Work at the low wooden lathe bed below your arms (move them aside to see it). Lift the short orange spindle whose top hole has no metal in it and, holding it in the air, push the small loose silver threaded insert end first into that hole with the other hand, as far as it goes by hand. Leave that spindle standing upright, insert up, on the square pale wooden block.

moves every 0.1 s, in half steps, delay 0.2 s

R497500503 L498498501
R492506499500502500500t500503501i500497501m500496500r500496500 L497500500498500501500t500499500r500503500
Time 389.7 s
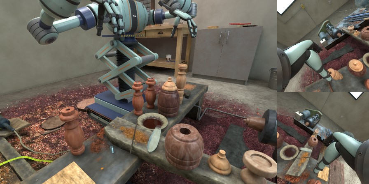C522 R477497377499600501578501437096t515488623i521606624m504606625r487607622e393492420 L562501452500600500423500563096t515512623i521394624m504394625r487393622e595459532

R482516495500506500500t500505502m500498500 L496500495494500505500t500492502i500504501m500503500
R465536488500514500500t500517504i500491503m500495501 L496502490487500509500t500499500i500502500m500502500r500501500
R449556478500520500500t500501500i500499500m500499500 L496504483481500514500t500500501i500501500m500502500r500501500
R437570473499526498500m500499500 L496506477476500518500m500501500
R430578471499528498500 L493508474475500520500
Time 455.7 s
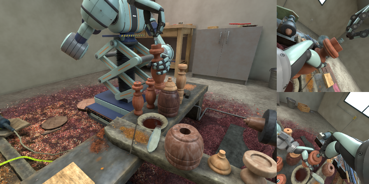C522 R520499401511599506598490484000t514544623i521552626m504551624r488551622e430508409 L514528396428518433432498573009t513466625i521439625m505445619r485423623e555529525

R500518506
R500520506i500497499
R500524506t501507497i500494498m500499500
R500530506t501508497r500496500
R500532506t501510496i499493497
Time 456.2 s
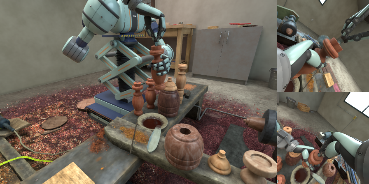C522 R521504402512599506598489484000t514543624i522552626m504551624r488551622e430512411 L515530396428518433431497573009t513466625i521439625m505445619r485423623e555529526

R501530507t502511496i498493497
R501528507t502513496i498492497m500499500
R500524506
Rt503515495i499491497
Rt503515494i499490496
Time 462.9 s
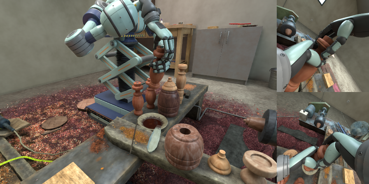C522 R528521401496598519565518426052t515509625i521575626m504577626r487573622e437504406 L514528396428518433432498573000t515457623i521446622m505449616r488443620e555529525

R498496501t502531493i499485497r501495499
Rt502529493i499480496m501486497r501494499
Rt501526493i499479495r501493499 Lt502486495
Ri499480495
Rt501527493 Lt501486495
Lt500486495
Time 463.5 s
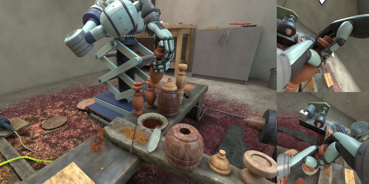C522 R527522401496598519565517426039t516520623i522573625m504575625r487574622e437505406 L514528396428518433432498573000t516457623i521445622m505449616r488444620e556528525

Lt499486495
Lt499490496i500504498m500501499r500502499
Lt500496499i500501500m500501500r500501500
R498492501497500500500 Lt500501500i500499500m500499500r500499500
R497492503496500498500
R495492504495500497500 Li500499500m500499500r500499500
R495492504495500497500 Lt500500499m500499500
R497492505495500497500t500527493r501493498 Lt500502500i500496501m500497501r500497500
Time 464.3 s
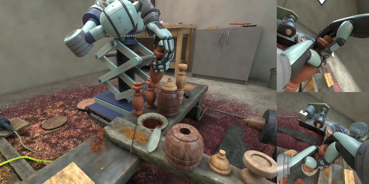C522 R527521401497598518565516426039t516520623i522573625m504575626r487574622e437505406 L514528396428519433432498573000t517459624i522444622m505448616r488442620e556528525

R497492505493500498500 Lt499510500i500489502m500489504r500494500
R495492507493500498500 Lt499520501i500480503m500485506r500487501
R494492505495500497500 Lt499519501i500474502m499477507r500488501
R494492505495500497500t500525494m500485495 Lt499516501i499471500m499480505r500483500
R494494508495500497500 Lt500512500i498470497m499483502r500485500
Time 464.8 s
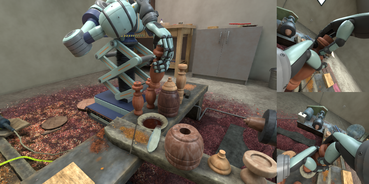C522 R527521402500599512565509425039t516521623i522573625m505577626r487574621e435505406 L514528397428518433432499573024t516473624i522433625m505434622r488431621e555529525

R492496509493500498500t501524495m499481494 Lt500511500i497471496m500488500r500482499
R489496509493502498500 Lt500511500i498473495m500489500r499482498
R494496505495502497500m500492498r502493499 Lt500512500i499482495m500489500r499491500
R495494504495500497500t502523494i499488497m501495499 Lt500512500i501498501m500489500r500496501
R497496505495500497500t501524493i499491498m501492499r501494499 Lt500511500i502506504m500489500r500497501
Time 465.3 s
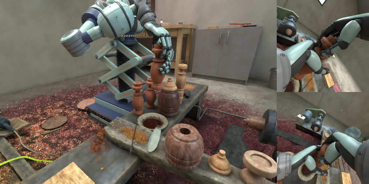C522 R526520403503600506565502424027t515525623i521565623m504568623r487571620e433505407 L514528396428518433431498573077t515492625i519392621m504409625r488404620e555529525

R497494505495500497500 Lt500510500i502510505m500490500r500495501
R495494504493500498500 Li501505503m500495500
R495494504493500498500 Li500503501m500499500
R495494504493500495500r502492498 Li500502501m500502500
R491494502493500495500 L501498504i500502501m500503500
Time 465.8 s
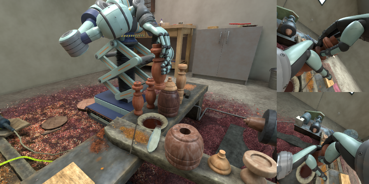C522 R526520403506600500565497425025t516526623i521564623m504568624r487571621e431505407 L514528396428518433432498573096t515508624i521396625m504395625r487398622e556529525

R487494498495502497500 L505498509m500503500e518486500
R478494487496500498500 L513498518e532484506
R468492475497500500500 L524496527e536488517
R457496463 L530498532e537492524
R452498454499504498500 L530496532
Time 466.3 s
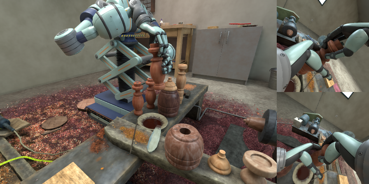C522 R523520402508600496565491425025t516526623i521564623m504568624r487571621e426503408 L517528399428518433432498573095t515508624i521398626m504398625r487398622e559527527

R443506444498506501500 L525498526
R435512435498510501500 L514498517
R427518426498512501500e433430511 L505498509
R420520424497514503500e441402509
R419518422497514503500e460374506
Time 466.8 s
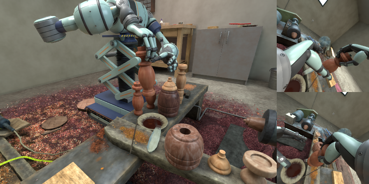C522 R509522387508600495561491421025t516526623i521564623m504568624r487571621e408491409 L523528405428518433432498573095t515508624i521398626m504398625r487398622e566527533

R423518424497514503500e481374509
R425516423496514501500e497408505 Le503494495
R427518426497512500500e501454504
R428510420496512498500e503480500
R426524427498512501500t499523493i499491498
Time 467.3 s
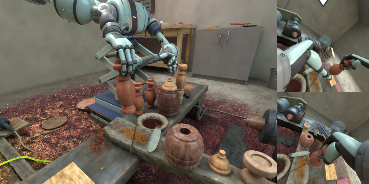C522 R488529365505600493550492414025t516526623i521563623m504568624r487571621e398454412 L524528405428518433432498573095t515508624i521398626m504398625r487398622e567528533

R427522423497514503500
R427518426497514503500
R427520428498514501500
R428520427498514501500
R431526433497514503500
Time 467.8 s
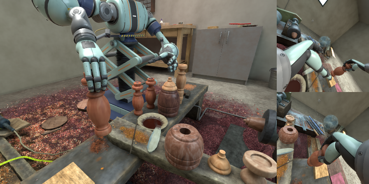C522 R469536344503600492539491408025t516526623i521564623m504568624r487571621e397448413 L524528405428518433432498573095t515508624i521398626m504398625r487398622e566527533

R436530439497512503500
R445536449498512501500
R450542458497514503500
R455546467497514503500
R461544473497514503500
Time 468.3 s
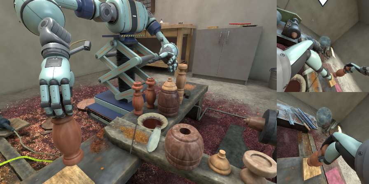C522 R453545326501600491528491404025t516526623i521564623m504568624r487571621e398458412 L524528405428518433432498573095t515508624i521398626m504398625r487398622e566527533

R471532482498510501500
R484518490498506501500
R492504497
Rt498523493
hold
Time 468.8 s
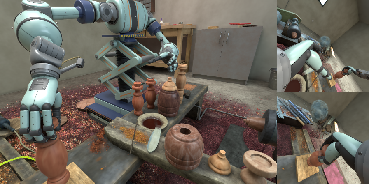C522 R446555319498600491519491402025t516526623i521564623m504568624r487571621e398476412 L524528405428518433432498573095t515508624i521398626m504398625r487398622e566527533

R497492505
hold
hold
hold
R497492505
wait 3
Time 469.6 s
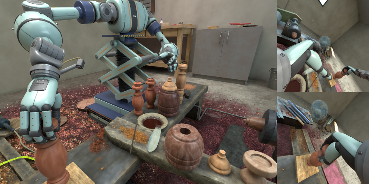C522 R446555319498600490519491402025t515525623i521563623m504568624r487571621e398476412 L524528405428518433432498573095t515508624i521398626m504398625r487398622e566527533

R497500503500500500500
R498506501504500502500
R500516500510500502500
R499522498510500502500
R500522500508500503500
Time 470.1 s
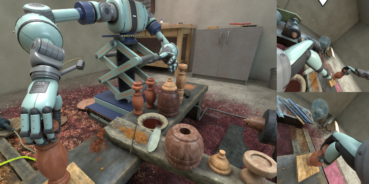C522 R446557319498600493519494402025t515525623i521563623m504568624r487571621e398479412 L523528405428518433432498573095t515508624i521398626m504398625r487398622e566527533

R500518500507500502500
R500512503
R498510504
R495504504
R495502504
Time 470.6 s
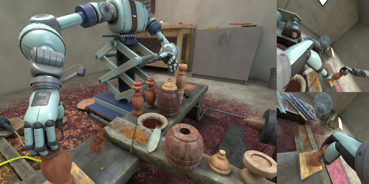C522 R447563318496600500520501402025t515525623i521563623m504568624r487571621e403489411 L524528405428518433432498573095t515508624i521398626m504398625r487398622e566527533

hold
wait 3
R497498503
R497500503
hold
hold
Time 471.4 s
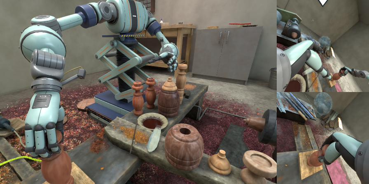C522 R447564318496600499520500402025t515525623i521563623m504568624r487571621e403490412 L524528405428518433432498573095t515508624i521398626m504398625r487398622e566527533

R497504505t499512497i500496499m500496499r501496499
Rt500500501i500499500m500499500r500499500
Rt500499500i500501500m500501500r500501500
hold
Rt500501499i500501500m500502500r500501500
Ri500501500r500501500
Rt500496500i500506500m500506501r500505500
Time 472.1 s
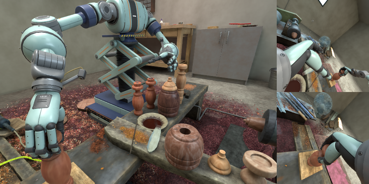C522 R447565318496600499520500402029t515522623i521565624m504569623r487572621e403490412 L524528405428518433432498573095t515508624i521398626m504398625r487398622e566527533

Rt500490501i500515501m500512502r501509500
Rt500486502i499520502m500517502r501513500
Rt500486501i500518501m500515501r500512501
R497496503t500488501i500512500m500511500r500511501
Rt500488500i500509500m500509500r500510500
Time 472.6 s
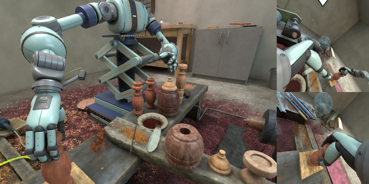C522 R447565318496600499520500402057t515511624i521583625m504584625r488584621e404490412 L524528405428518433432498573095t515508624i521398626m504398625r487398622e566527533

Rt500489500i500509500m500509500r500510500
Rt500490500i500507501m500509500r500509500
Ri500506500
Rt500498500i500504500
R497492503
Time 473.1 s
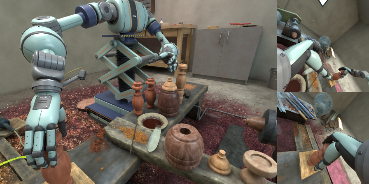C522 R447565318496600499520500402091t515493624i521599626m504599625r488600622e404490412 L524528405428518433432498573095t515508624i521398626m504398625r487398622e566527533

R497484503
R497470503
R497452505
R497438505
R495430504
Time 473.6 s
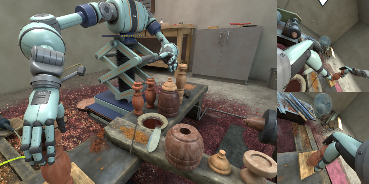C522 R447561318496600499520500402094t515492624i521602626m504601625r488602622e403488411 L524528405428518433432498573095t515508624i521398626m504398625r487398622e566527533

R495430504
R494434505
R492446507
R492462507
R494478505
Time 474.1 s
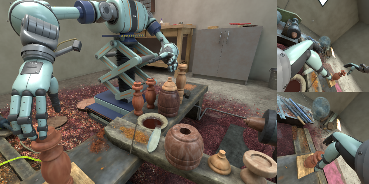C522 R447544318496600499519500402094t515492624i521602626m504601625r488602622e399475411 L524528405428518433432498573095t515508624i521398626m504398625r487398622e566527533

hold
R495496507500500500500
R495498507
hold
hold
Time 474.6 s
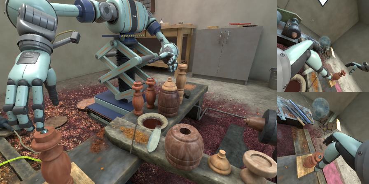C522 R447540318496600500519501402094t515492624i521602626m504601625r488602622e398471411 L524528405428518433432498573095t515508624i521398626m504398625r487398622e566527533

hold
hold
hold
hold
hold
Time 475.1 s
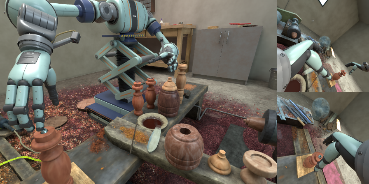C522 R447540318496600500519501402094t515492624i521602626m504601625r488602622e398471411 L524528405428518433432498573095t515508624i521398626m504398625r487398622e566527533

hold
hold
hold
hold
R494498505
done
